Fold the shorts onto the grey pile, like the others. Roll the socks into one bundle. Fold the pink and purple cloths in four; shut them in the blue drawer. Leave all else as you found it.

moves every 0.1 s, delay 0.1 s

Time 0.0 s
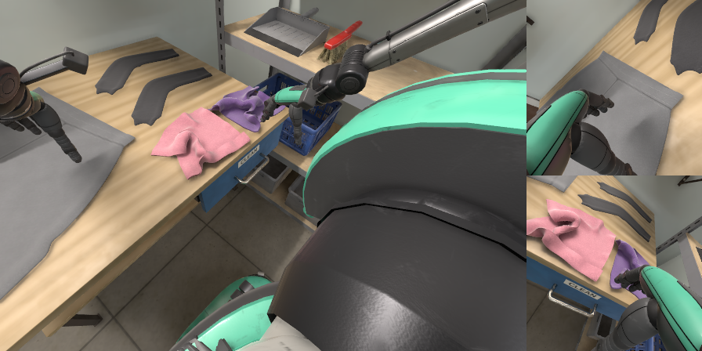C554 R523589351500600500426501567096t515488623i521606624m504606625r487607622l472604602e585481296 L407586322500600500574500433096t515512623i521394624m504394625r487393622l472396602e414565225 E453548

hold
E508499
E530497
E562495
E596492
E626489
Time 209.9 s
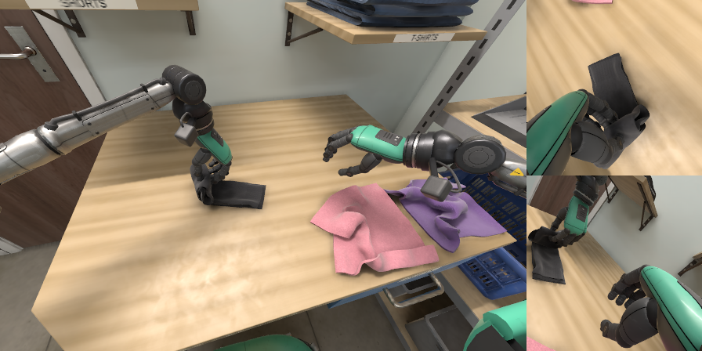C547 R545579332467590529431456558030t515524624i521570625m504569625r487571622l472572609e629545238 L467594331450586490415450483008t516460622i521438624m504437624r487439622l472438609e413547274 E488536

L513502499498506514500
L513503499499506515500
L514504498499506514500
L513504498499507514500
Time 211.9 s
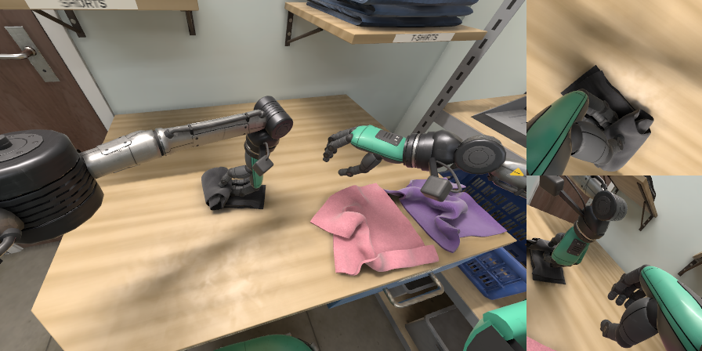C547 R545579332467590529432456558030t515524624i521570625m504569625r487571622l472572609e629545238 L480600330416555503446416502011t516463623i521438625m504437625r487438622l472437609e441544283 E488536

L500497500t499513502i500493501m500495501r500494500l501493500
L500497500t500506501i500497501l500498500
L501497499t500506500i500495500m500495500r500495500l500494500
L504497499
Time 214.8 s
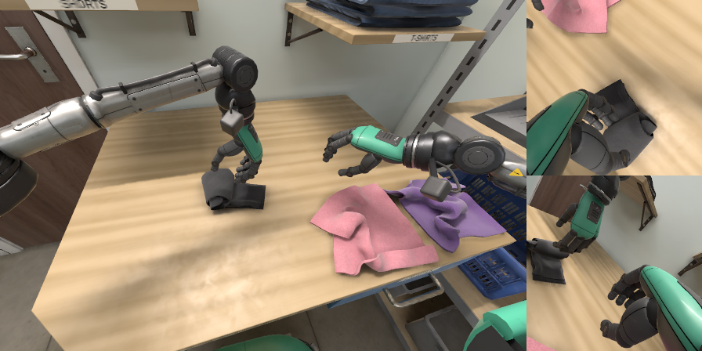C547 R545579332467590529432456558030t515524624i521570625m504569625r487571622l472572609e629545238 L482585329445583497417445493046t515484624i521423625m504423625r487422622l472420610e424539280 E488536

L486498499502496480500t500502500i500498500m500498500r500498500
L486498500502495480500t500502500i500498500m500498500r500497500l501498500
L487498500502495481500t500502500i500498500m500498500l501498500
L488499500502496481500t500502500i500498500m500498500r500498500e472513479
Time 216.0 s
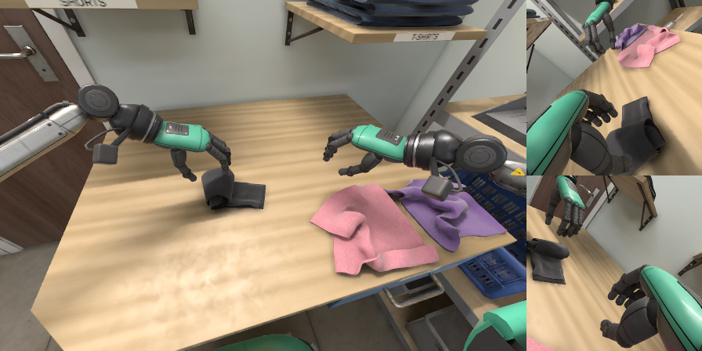C548 R545578332467590529432456558030t515524624i521570625m504569625r487571622l472572609e629545238 L471586328523597506406524476060t515491624i521416625m504416625r487415622l473413610e393558253 E488536

L495505499503498487500t500501500
L496504499502498491500
hold
hold
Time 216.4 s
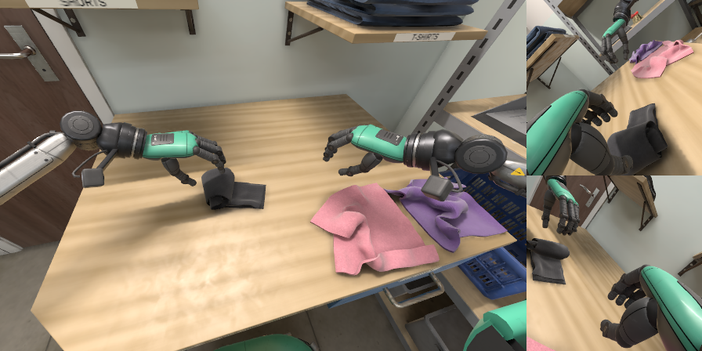C548 R545578332467590529432456558030t515524624i521570625m504569625r487571622l472572609e629545238 L470588328542590512414544474062t515492624i521415625m504415625r487414622l472412610e391565245 E488536

hold
hold
L502504500501500499500i500499500m500499500
L504509500501499497500t500501500r501499500l500499500
L505516500501499494500i500499500m500499500e502509495
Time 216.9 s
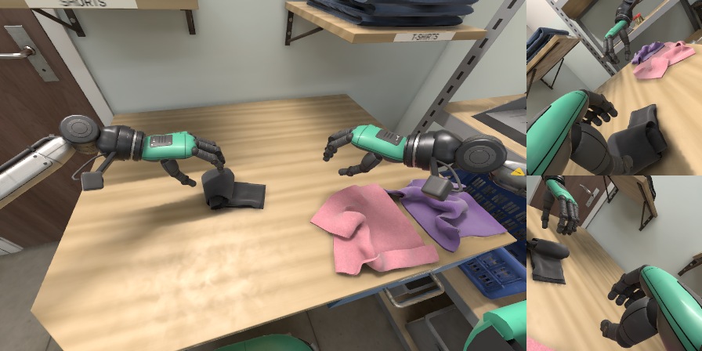C548 R545578332467590529432456558030t515524624i521570625m504569625r487571622l472572609e629545238 L470588328542590513414544475062t515492624i521415625m504415625r487414622l472412610e391565245 E488536

L506520500502499493500
L504521500502499494500
L503519500501499496500
L501515500
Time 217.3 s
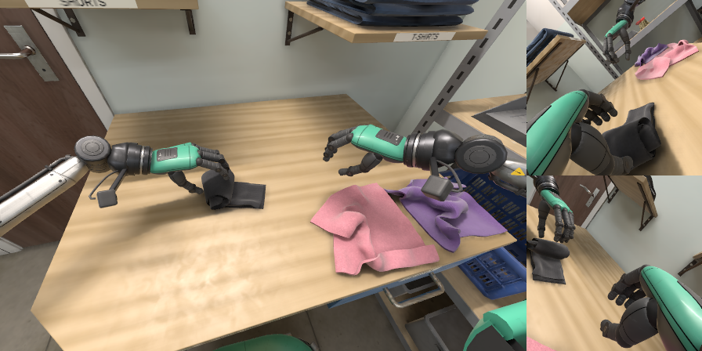C548 R545578332467590529431456558030t515524624i521570625m504569625r487571622l472572609e629545238 L472595328549586515418552475064t515492624i521414625m504414625r488414622l472411609e393570242 E488536

L500512500
L499507500
L500504500
hold
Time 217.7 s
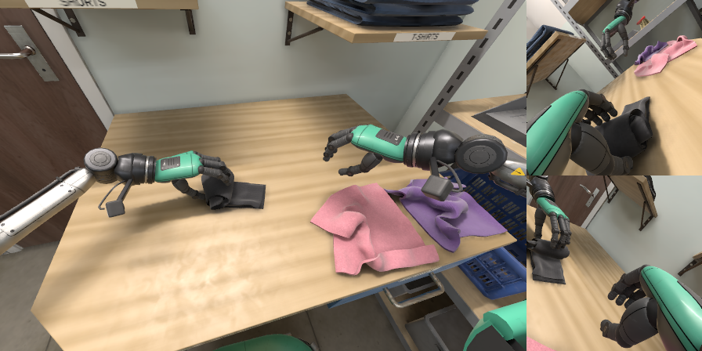C548 R545578332467590529432456558030t515524624i521570625m504569625r487571622l472572609e629545238 L473600328551585516419553474064t515492624i521414625m504414625r488414622l472411609e394573242 E488536

L500501500
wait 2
Lt500498500i500502500m500501500r500505500l500504500
Lt500493500i500504500m500502500r500506500l500507500
L500501500t501488499i500507500m500503499
L500501500t501482498i500510499m500506499r500504500l500503499
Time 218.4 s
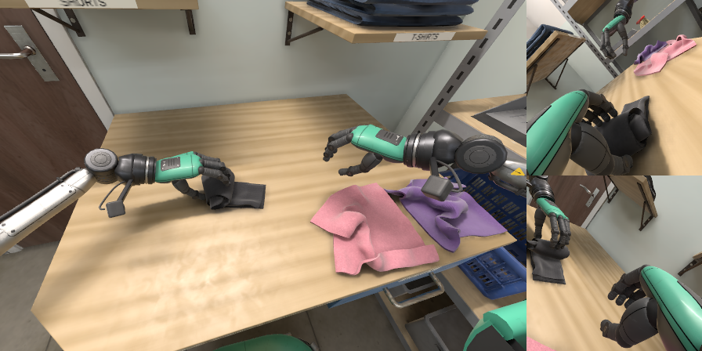C548 R545578332467590529432456558030t515524624i521570625m504569625r487571622l472572609e629545238 L472601328550585516419553474060t515490624i521416625m504415625r488417622l473416610e394573242 E488536

L500501500t501484498i500510500m500507500r500505500l500504500
L500501499t500488498i500509499m500508500r500506500l500506500
L500501499t500491498i500508499m500508499r500507500l500507500
L500502500t500496500m500506500r500507500l500507500
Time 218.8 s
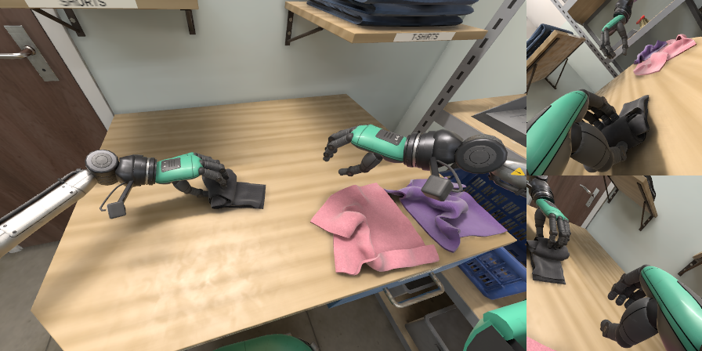C548 R545578332467590529431456558030t515524624i521570625m504569625r487571622l472572609e629545238 L473601328551585516419553474031t516471622i521427625m504423625r488423622l472422609e394573241 E488536

Lm500504500r500506500l500505500
L500502500t500501501i500502500m500503500r500505500l500505500
Lt500497500i500504500m500504500r499504500l500504500
L500502500r499504500l500503500
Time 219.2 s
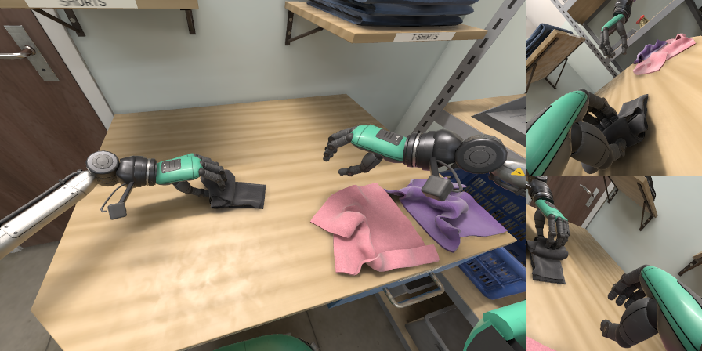C548 R545578332467590529432456558030t515524624i521570625m504569625r487571622l472572609e629545238 L472602328551585516419553474023t516468623i521432624m504429624r488432622l472430609e394573241 E488536

Lt501492498i500506500m500504500l500503500
L500502500t501492498i500507499m500504499r500503499l500503500
L501502500t500491497i500507498m500505499r500503499l500503500
L500502500t500492498i499507498r500504500l500503500
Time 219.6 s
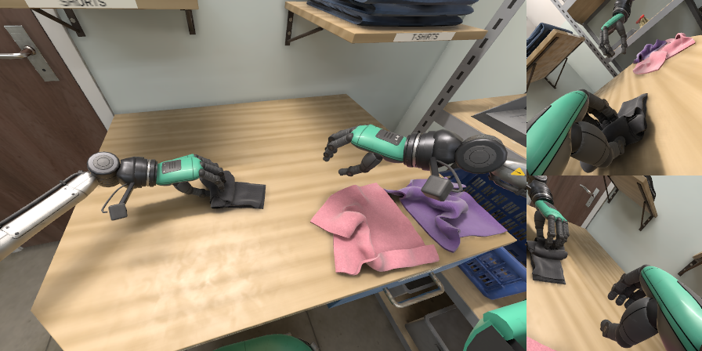C548 R545578332467590529432456558030t515524624i521570625m504569625r487571622l472572609e629545238 L472603328551585516419553474016t516464622i521435625m504433625r487435622l472434609e395574241 E488536

L500502499
L500502499t501492498i499507499m500503500
L500502500i500508498m500504499r501503499l500501500
Lt501492497l500501500
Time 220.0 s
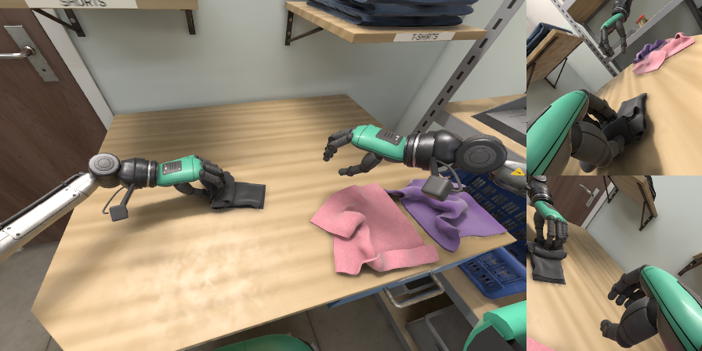C548 R545578332467590529432456558030t515524624i521570625m504569625r487571622l472572609e629545238 L473603328551585516419553474013t516463622i521435625m504435625r487437622l472436609e395574241 E488536

Lt501491497i500509498m500504499l500502500
hold
Lr500503500
Lm500504499
Lt501490497
Li500509498m500504499r500503499
Ll500501500
Lm501505499r500503499
Lt501489497i499510497r500504499l500501500
hold
L497502500m500505498l500501500
L493501500500500501500t501488496i500511497
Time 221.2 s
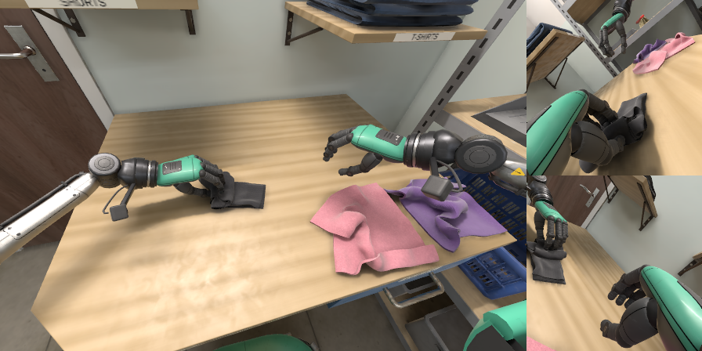C548 R545578332467590529432456558030t515524624i521570625m504569625r487571622l472572609e629545238 L473603328551585516419553474012t516463623i521436626m504436625r487440622l472440609e395574241 E488536

L487501500500500502500m500506498l500501500
L481500500499500502500
L476500501499500502500i499511497r501503499
L473500502499500502500l500501500
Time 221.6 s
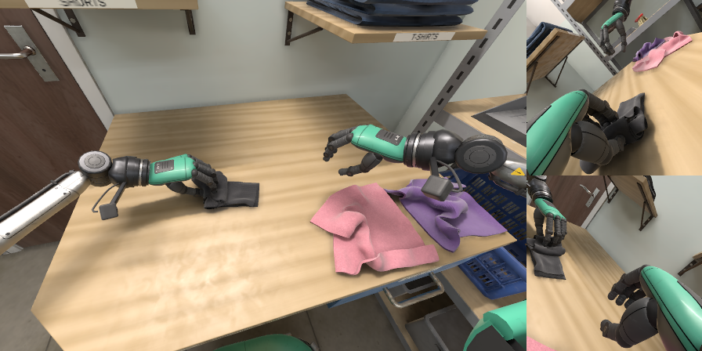C548 R545578332467590529432456558030t515524624i521570625m504569625r487571622l472572609e629545238 L466603328549586516418551474011t516463623i522437626m504437625r487440622l472441609e393573240 E488536

L470501503499500502500r500503500e493491496
L467501503499499502500t500487496
L464501504499499502500
L462501505499499502500r500503499
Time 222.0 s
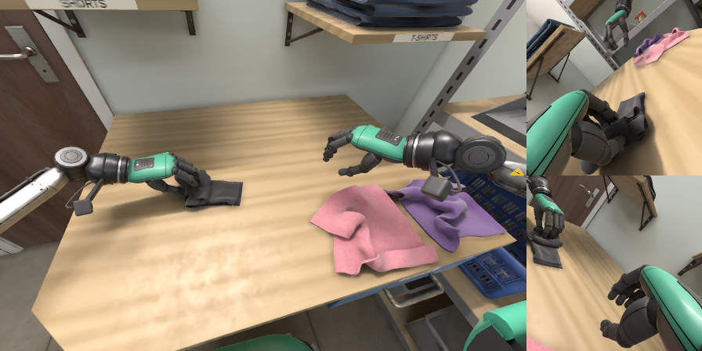C547 R545579332467590529432456558030t515524624i521570625m504569625r487571622l472572609e629545238 L453603329547587515417549473011t516463623i521437626m504438625r487441623l472442609e390570238 E488536

L460501506i499511496m500505498r501504499
L459501506499499502500m500506498l500501500
L460501506
L460501506499499502500t501486495i500511497
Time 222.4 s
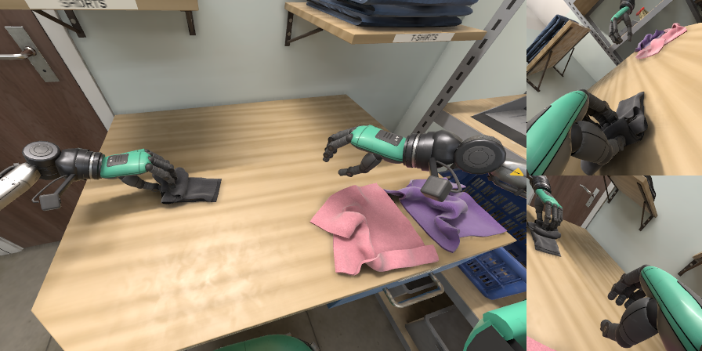C547 R545579332467590529432456558030t515524624i521570625m504569625r487571622l472572609e629545238 L439603331545588515417548472011t516463624i521438625m504438625r487442623l472442609e389569238 E488536

L461501505e498492504
L462501505500499502500e497491505
L465501504499499503500
L467501502499499504500
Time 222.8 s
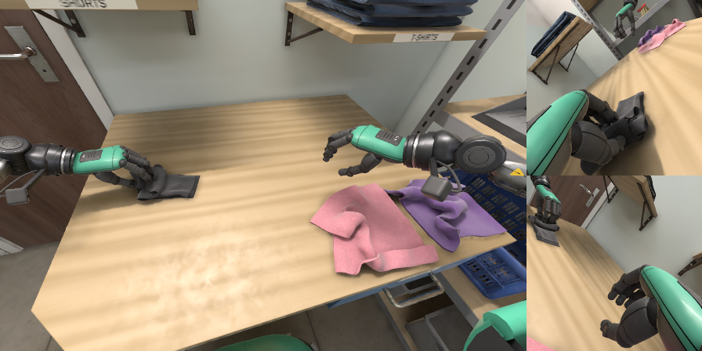C547 R545578332467590529432456558030t515524624i521570625m504569625r487571622l472572609e629545238 L423603333543589515416546471010t516464624i521438626m504439625r487442623l472443609e389565240 E488536

L468499501498499505500
L469500500498500506500
L473499501497500507500
L479498501497500508500
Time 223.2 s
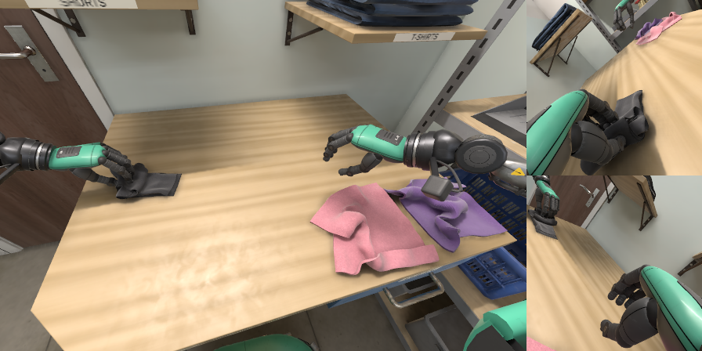C547 R545578332467590529432456558030t515524624i521570625m504569625r487571622l472572609e629545238 L412602333538591514414540470010t516464624i521438626m504439625r488442623l472443609e388563242 E488536

L489496501497500510500i499511497
L498494501496501513500
L504493501495501515500
L507491501495501516500t501485495r500503499l501501500
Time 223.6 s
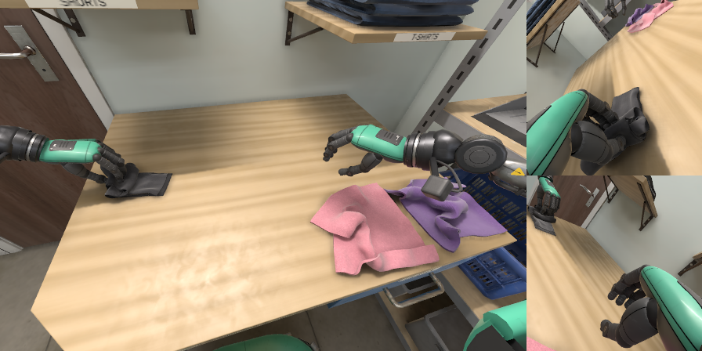C548 R545578332467590529432456558030t515524624i521570625m504569625r487571622l472572609e629545238 L408600333521597507408523469010t516464624i521439626m504440625r488443622l472443609e388558244 E488536

L508491501495502516500
L509491501495502516500i500511497m500504499
L510492502495502516500
L510494501495502517500t501484494i499511496m500504499e503487511
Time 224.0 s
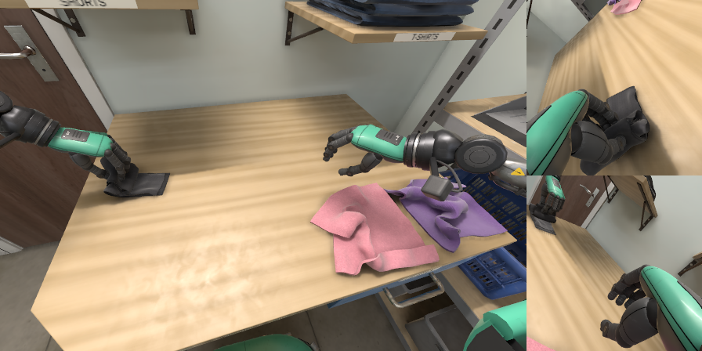C548 R545578332467590529431456558030t515524624i521570625m504569625r487571622l472572609e629545238 L410597333499600500405499470009t516464624i522440626m504441625r487444622l473444609e388554247 E488536

L511495501496502517500i499511496m500505498r500503499l500501500
L511496500496502516500
L511497500496503516500m501504499
L511497501496503516500
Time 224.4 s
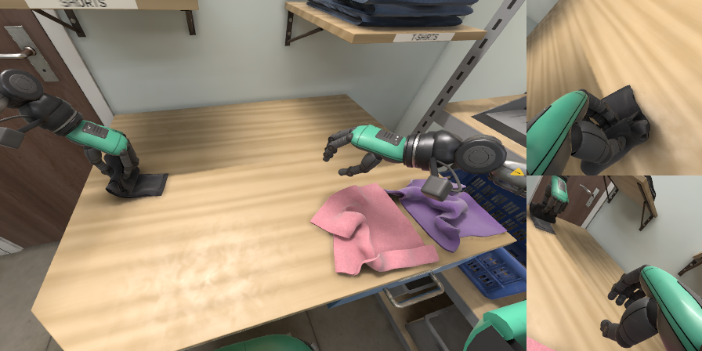C547 R545578332467590529431456558030t515524624i521570625m504569625r487571622l472572609e629545238 L413596334479598495406479473008t516464624i521440626m504442624r487445622l473444609e389551251 E488536

L512498500496503516500
L511499500496502515500
L509499500497501512500
L506499500498501507500
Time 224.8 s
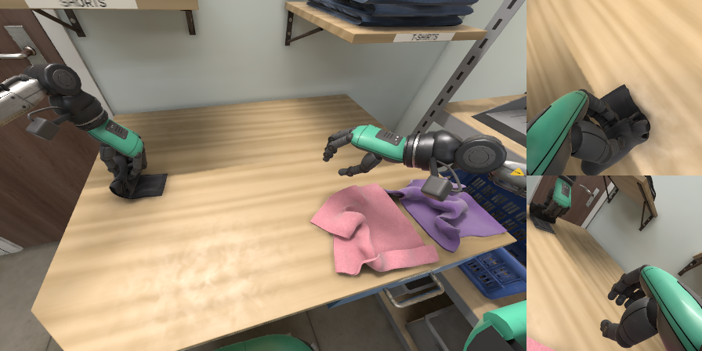C547 R545578332467590529431456558030t515524624i521570625m504569625r487571622l472572609e629545238 L417595334459591490412457478008t516464624i521440626m504442625r487445622l473445609e393548257 E488536

L503500499499501503500
hold
hold
hold
hold
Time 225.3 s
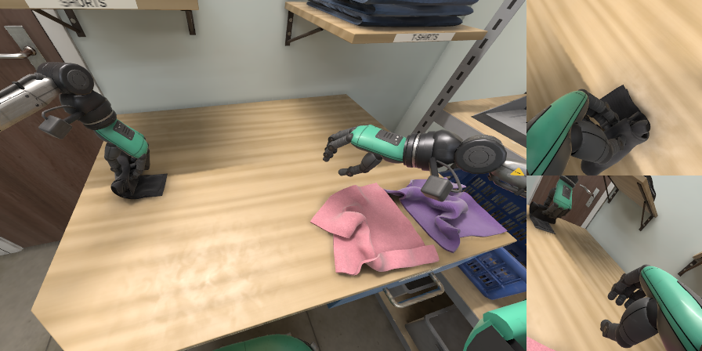C547 R545578332467590529432456558030t515524624i521570625m504569625r487571622l472572609e629545238 L418595334455589490414454479008t516464624i521440626m504442625r487445622l473445609e394548258 E488536

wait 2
L502500500499500502500
L504500500499501505500
L509500501499502508500
L512501501498503511500
L514502501497504513500
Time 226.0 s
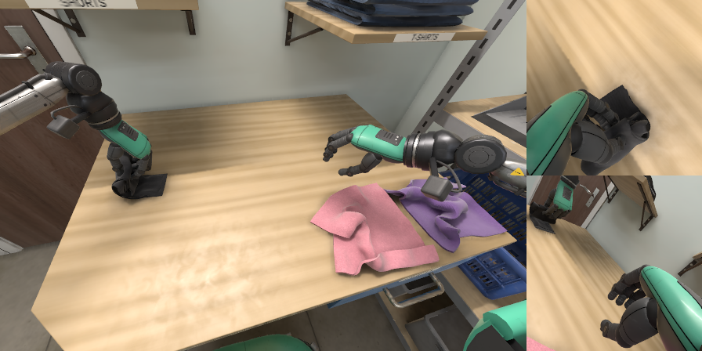C547 R545578332467590529432456558030t515524624i521570625m504569625r487571622l472572609e629545238 L419595334450586489416448481008t517464624i521440625m504442625r487445622l473445609e396547260 E488536

L514503501498504513500
L515503501498504513500
L514503501498504513500
L514503501498504512500
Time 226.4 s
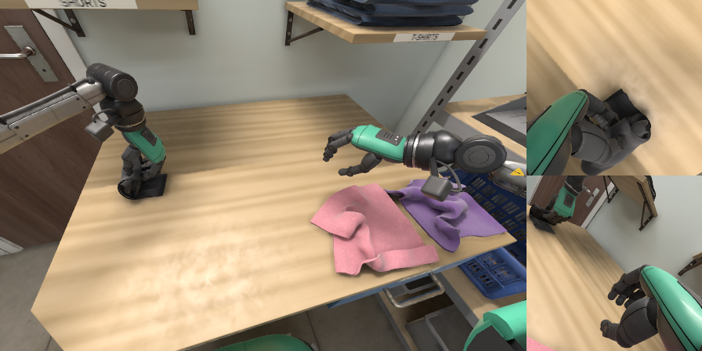C547 R545578332467590529431456558030t515524624i521570625m504569625r487571622l472572609e629545238 L425596334433573489428432488007t517463624i521441625m504442625r487445622l473445609e403546267 E488536

L513504500499503511500e514496511
L514505500499504510500
L513506500499504509500
L513507500499504508500
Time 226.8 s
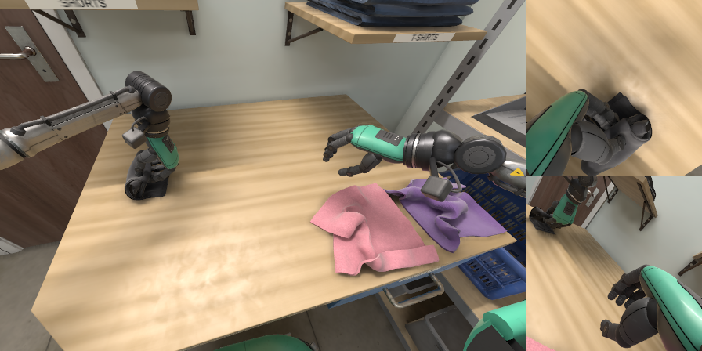C547 R545579332467590529431456558030t515524624i521570625m504569625r487571622l472572609e629545238 L429597335423563491437423493007t517463624i521441625m505442625r487445622l473445609e407545271 E488536

L511506500500503508500
L509505500500503506500
L506503500500502504500
hold
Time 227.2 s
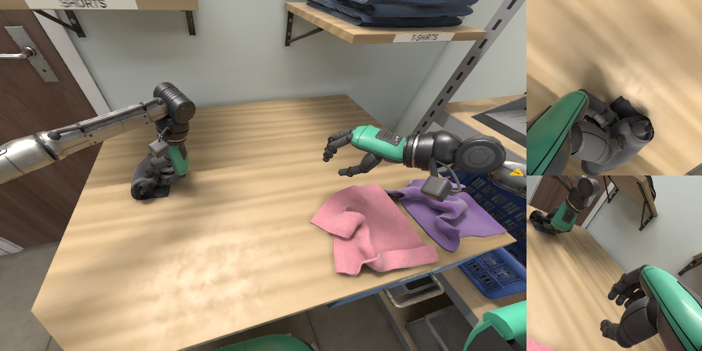C547 R545579332467590529431456558030t515524624i521570625m504569625r487571622l472572609e629545238 L433599335416555495445416496007t517463624i521441625m505442625r487445622l473445609e412546274 E488536

L501500499500500501500
L500500499
hold
L500500500
Lt500486495i499509497r500501500l500499500
L500499500t499494498i499504498m500500499r500497500l499496500
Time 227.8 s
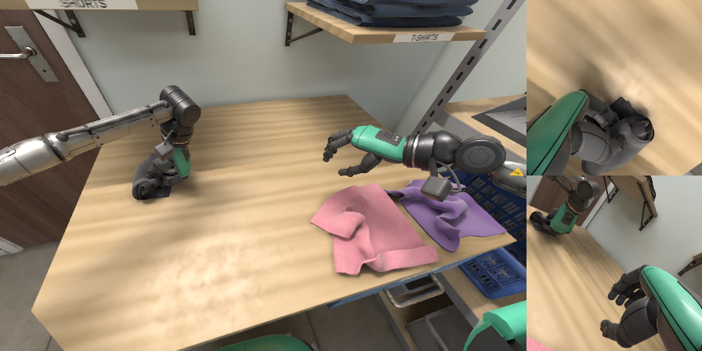C547 R545579332467590529432456558030t515524624i521570625m504569625r487571622l472572609e629545238 L434600335415553495447415497007t517463624i521441625m505442625r487445622l473444609e413546274 E488536

Lt499503500i500499500m500497500r500493500l500493500
Lt498506500i500497500m500496500r500492500l500493500
Li500497500m499497500l500494500
Lt499503500i500498500
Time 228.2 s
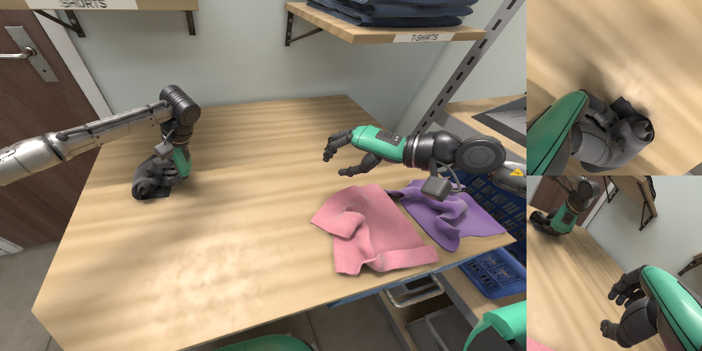C547 R545579332467590529432456558030t515524624i521570625m504569625r487571622l472572609e629545238 L434600335415553495447415497016t515469624i521438625m504438625r487437622l473436609e413546274 E488536

L500499500t499506500i500495500m500495500r500495500l500494500
L500498500i500495500m500495500r501495500l500494500
L500497500t500505500i500495500m500495500r501495500l500495500
L500497499t501504500i500496500m500495500r500495500l500495500
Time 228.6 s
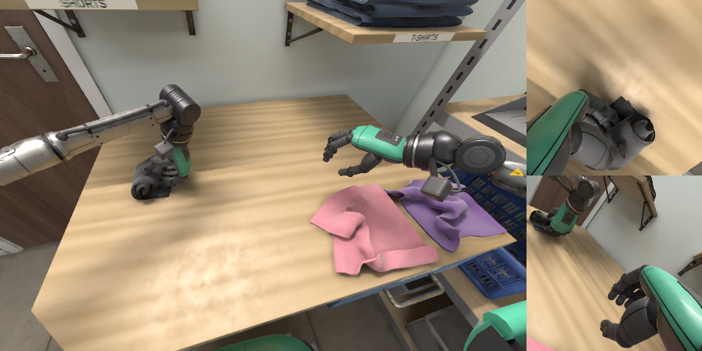C547 R545579332467590529432456558030t515524624i521570625m504569625r487571622l472572609e629545238 L434599335415553495447415497026t514474624i521433625m504433625r488433622l472430609e413546274 E488536

L501497500i500496500l500496500
L504497500
L507497500i500499500
L509498500m500499500
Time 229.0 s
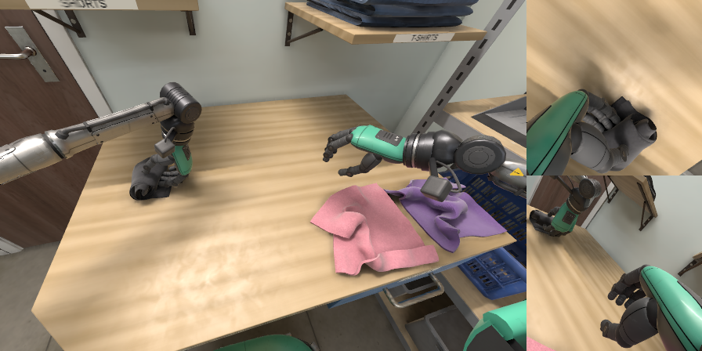C547 R545579332467590529431456558030t515524624i521570625m504569625r487571622l472572609e629545238 L435598335415553495447415497034t515477624i521428625m504429625r487428622l472426609e414546275 E488536

L510498501
L511498501
L511498500
L510497500
